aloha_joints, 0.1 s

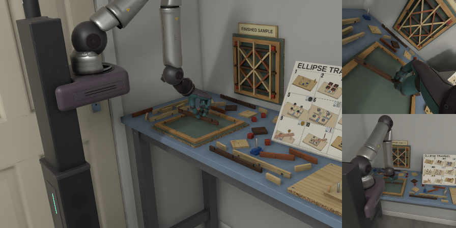R joints 11 59 -3 124 -15 -44 2, 459 -55 936, 6 0 -100, 100 1 6, 3, tips 15 37 124, 24 55 126, 7 56 125, -10 42 56, -22 42 51. Torso joints 889. Base. Camera -475 -1225 1508, 53 78 -35, 81 -59 -8
[0.199, 1.026, -0.053, 2.169, -0.264, -0.770, 0.039, 0.03, 0.015, 0.037, 0.124, 0.024, 0.055, 0.126, 0.007, 0.056, 0.125, -0.010, 0.042, 0.056, -0.022, 0.042, 0.051, 0.889, 0.000, 0.000, 0.000]

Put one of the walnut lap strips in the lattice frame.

[0.199, 1.042, -0.054, 2.161, -0.262, -0.777, 0.037, 0.00, 0.017, 0.052, 0.119, 0.022, 0.048, 0.123, 0.006, 0.051, 0.122, -0.010, 0.041, 0.057, -0.021, 0.042, 0.051, 0.889, 0.000, 0.000, 0.000]
